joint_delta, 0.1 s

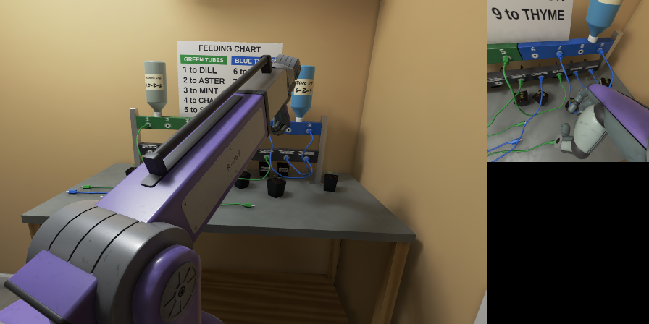R joints 2 114 129 15 -89 27, 678 63 251, -19 48 -86, 92 -23 -33, 9, tips 18 28 104, 18 68 105, 6 36 86, -9 31 79, -18 32 70. Torso joints 570. Base. Camera -114 -226 402, 88 39 -28, 42 -91 3

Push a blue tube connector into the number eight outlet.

R475488482519511454499t500500500i500500500m500500500r500500500l500500500 B500500500
